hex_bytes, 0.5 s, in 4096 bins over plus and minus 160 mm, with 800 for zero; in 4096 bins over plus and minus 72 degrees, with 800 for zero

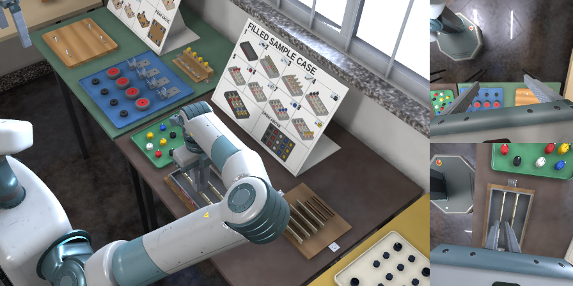R -47 1046 800, 0 100 0, 81 0 59, 15. L -606 817 1199, 0 100 0, -70 0 71, 128. Base. Camera 1093, 0 74 68, 100 1 0

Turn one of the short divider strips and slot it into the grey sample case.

3A1B8570F800800800E268017FA7FD800800800000800800800
